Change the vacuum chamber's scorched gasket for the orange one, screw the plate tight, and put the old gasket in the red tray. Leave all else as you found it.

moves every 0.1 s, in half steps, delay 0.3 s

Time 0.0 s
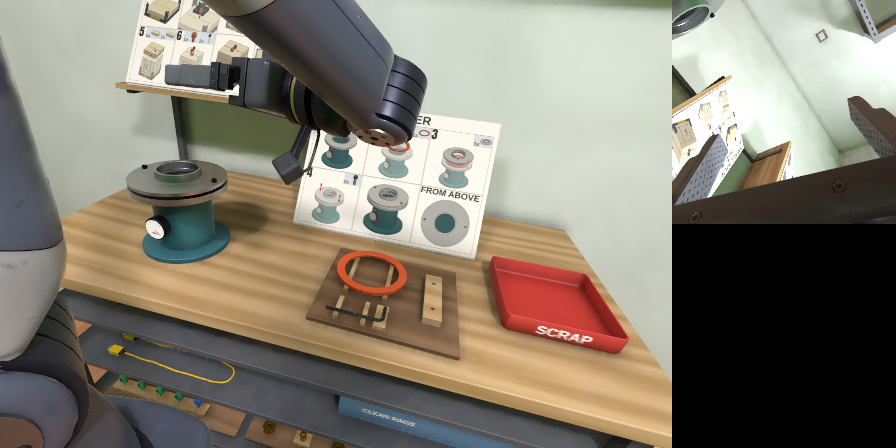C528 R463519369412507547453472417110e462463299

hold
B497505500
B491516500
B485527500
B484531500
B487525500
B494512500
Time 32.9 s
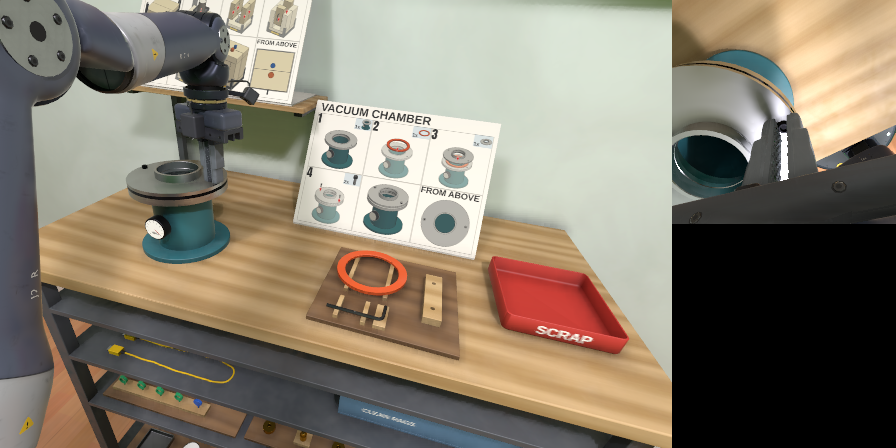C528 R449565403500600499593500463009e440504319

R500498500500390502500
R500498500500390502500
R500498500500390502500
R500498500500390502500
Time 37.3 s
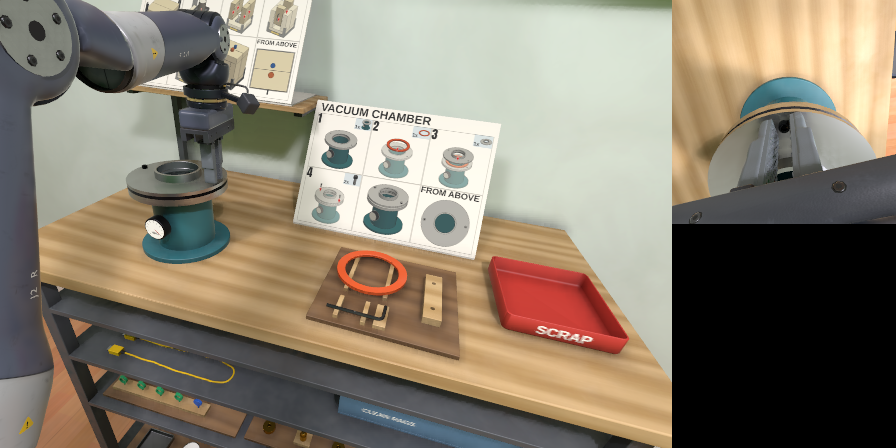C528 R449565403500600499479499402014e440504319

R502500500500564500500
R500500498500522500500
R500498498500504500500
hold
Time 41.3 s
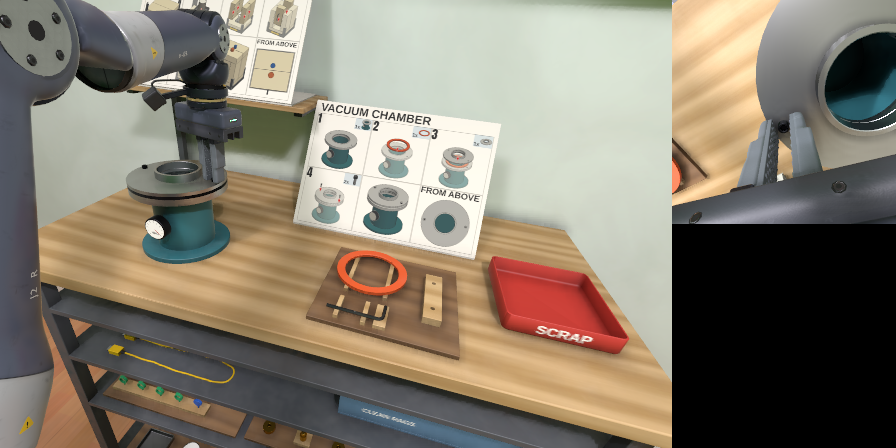C528 R449564403500600499412500548018e440504319

R502498498500610498500
R500498500500614498500
R500500500502612498500
R502500498502612498500
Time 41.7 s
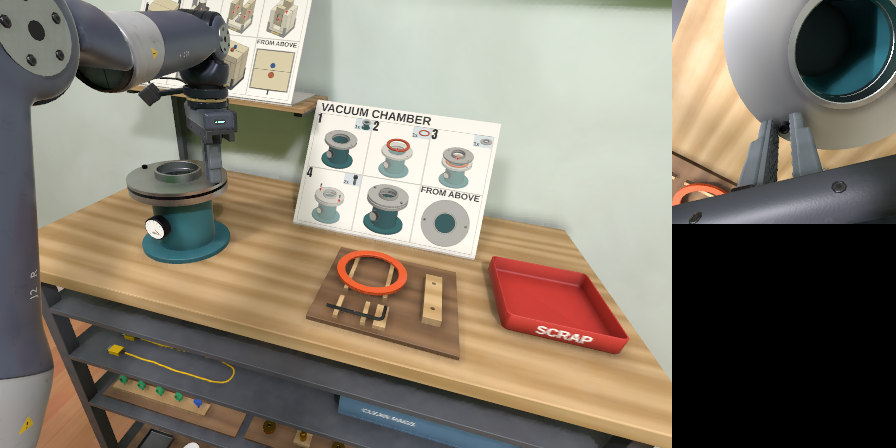C528 R449565403499600499449500586013e440504319

R502498498500612498500
R500498498500614500500
R500500498500612500500
R502498498500612498500
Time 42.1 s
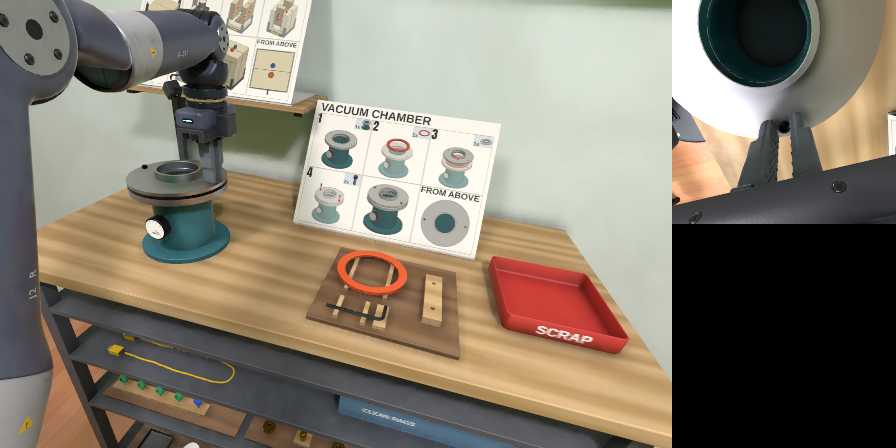C528 R449564403500600500533500594013e440504319

R502500500500612498500
R500500500502614498500
R500498498502612500500
R500498498500614500500
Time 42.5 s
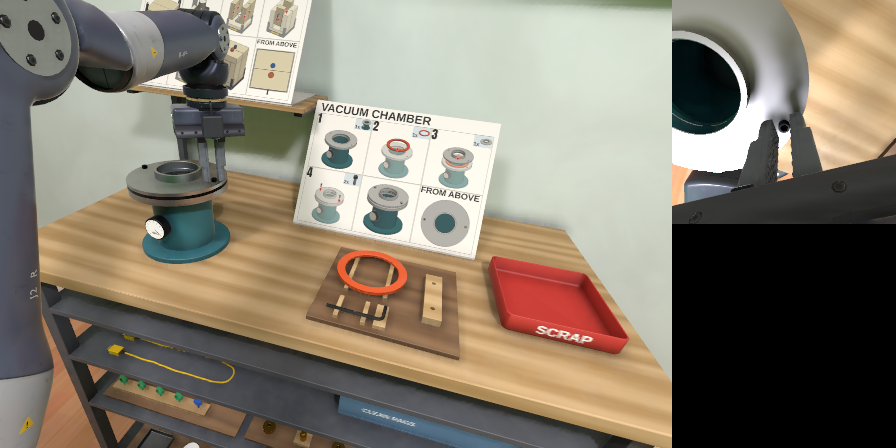C528 R449564403500600499593500537013e440504319

R502498498500612500500
R502500498500612498500
R500498498500614498500
R500500500500612498500
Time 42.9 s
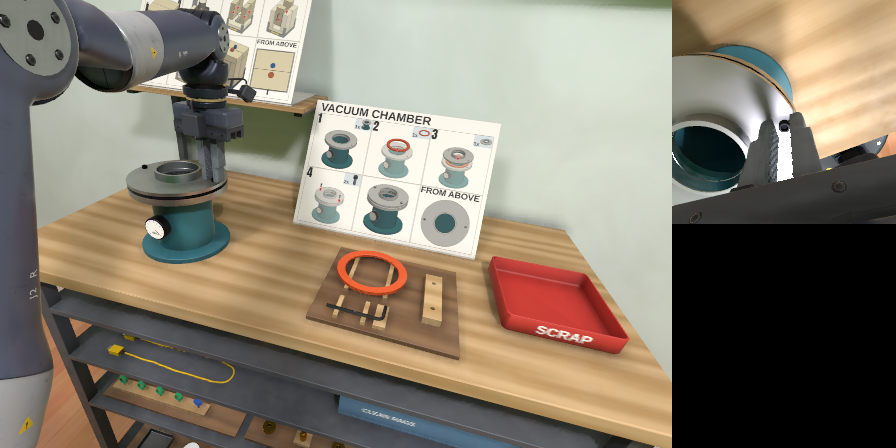C528 R449565403500600499588500453013e440504319

R500498500502612498500
R502498498502612500500
R502498498502612500500
R502500498500612498500
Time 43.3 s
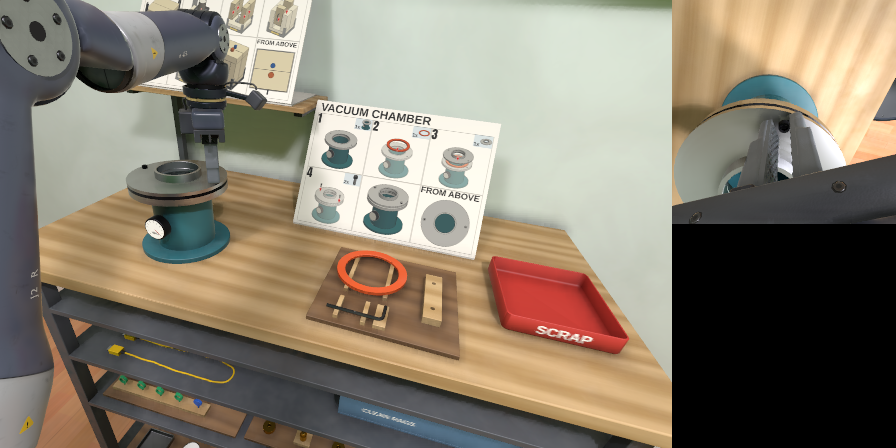C528 R449565403500600499522499402013e440504319

R500500498500614498500
R500498498500606498500
R500498498500566500500
hold
